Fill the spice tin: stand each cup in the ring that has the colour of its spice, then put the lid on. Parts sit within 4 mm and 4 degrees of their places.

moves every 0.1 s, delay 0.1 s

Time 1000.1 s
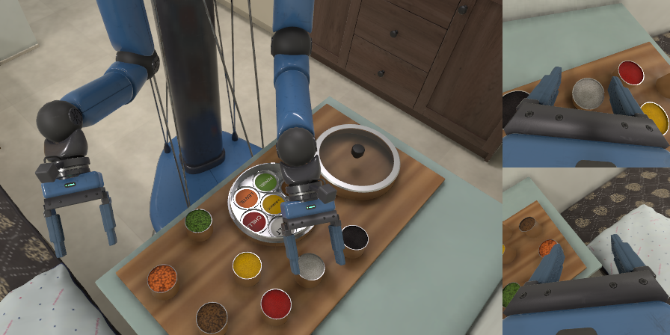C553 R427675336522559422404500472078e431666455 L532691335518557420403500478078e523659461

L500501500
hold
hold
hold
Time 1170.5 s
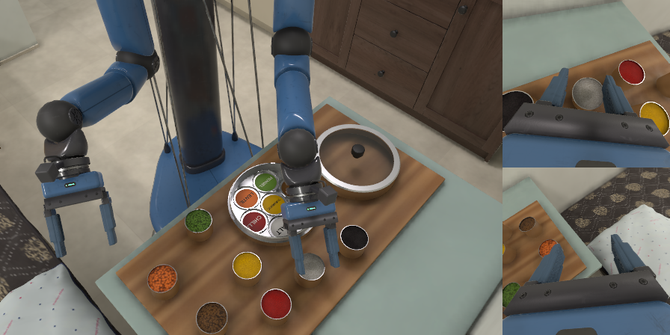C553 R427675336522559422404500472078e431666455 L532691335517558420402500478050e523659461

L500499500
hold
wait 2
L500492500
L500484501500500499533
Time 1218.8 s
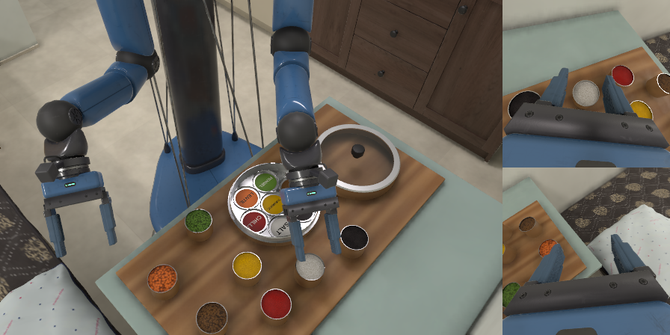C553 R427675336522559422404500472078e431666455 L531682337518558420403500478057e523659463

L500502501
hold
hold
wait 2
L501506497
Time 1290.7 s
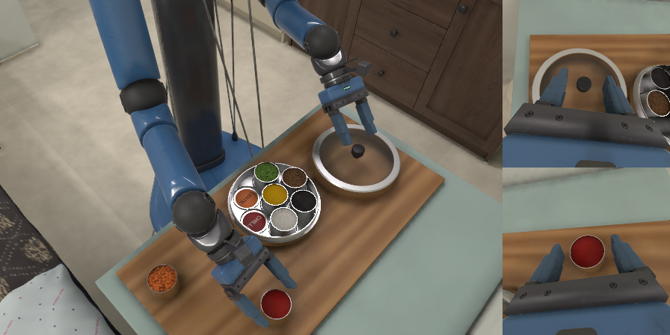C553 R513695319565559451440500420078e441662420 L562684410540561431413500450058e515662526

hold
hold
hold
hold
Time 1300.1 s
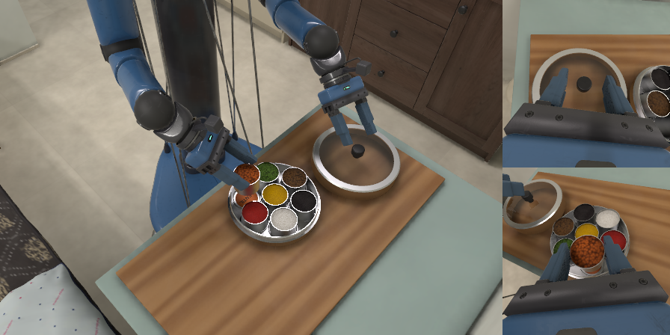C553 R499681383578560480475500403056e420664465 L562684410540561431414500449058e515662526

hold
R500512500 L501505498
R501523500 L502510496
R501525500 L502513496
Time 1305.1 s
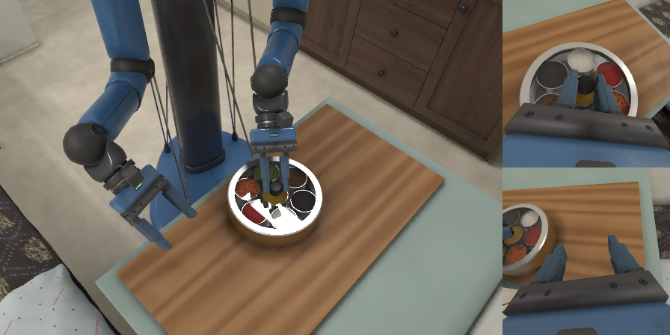C553 R467680348569560459449500414069e429666449 L513688377507560421400500491029e524666500

hold
hold
hold
hold
hold
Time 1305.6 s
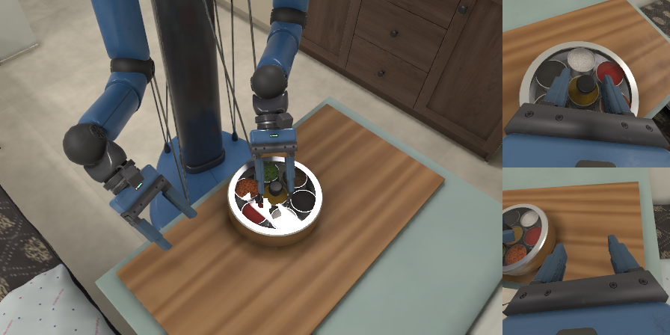C553 R467680348569560459449500414069e429667449 L513689377507561421400500491052e524667500

L500493503
L501486506500500500518
L503480511500499500500
L506475516500498500500
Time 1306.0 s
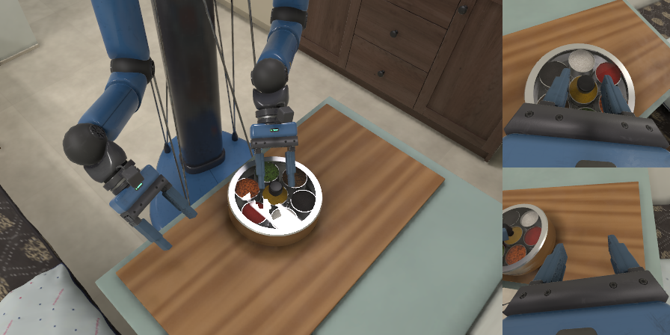C553 R467680348569560459449500414069e429666449 L513685378507561421400500491052e524667501

L510474522
L513474527500498500500
L516476529500497500500
L516479529
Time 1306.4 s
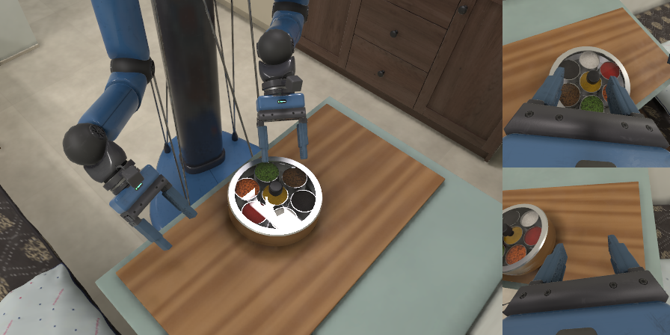C553 R467680348569560459449500414069e429666449 L518673389510561421401500488070e525666508

L513485524500499500500
L509490517500499500500
L505496508
L502499502
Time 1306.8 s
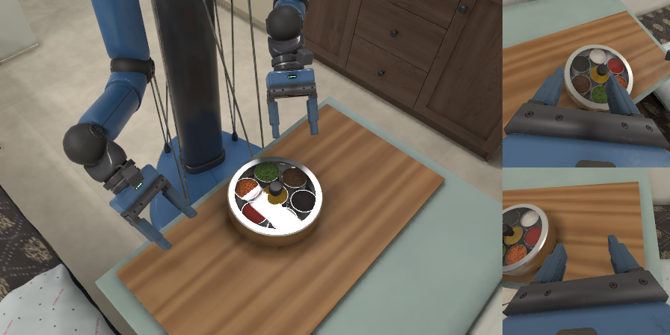C553 R467680348569560459449500414069e429667449 L523667398511561421401500486070e526665516

L500500500
hold
hold
hold
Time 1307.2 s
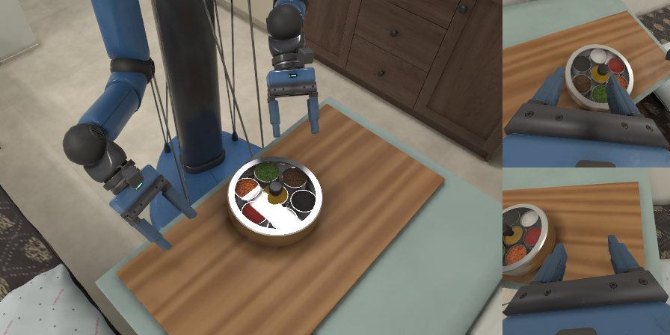C553 R467680348569560459449500414069e429666449 L523667398511561421401500486070e526665517

hold
hold
hold
hold
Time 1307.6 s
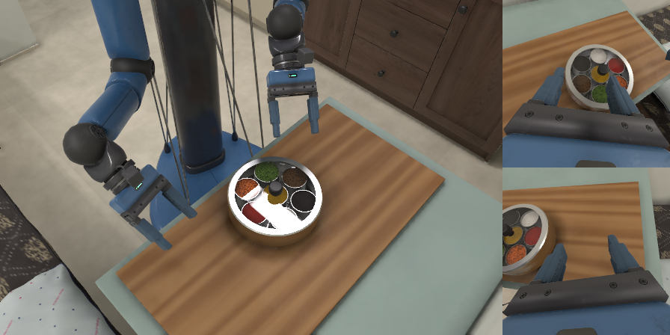C553 R467680348569560459449500414069e429666449 L523667398511561421401500486070e526665517

done
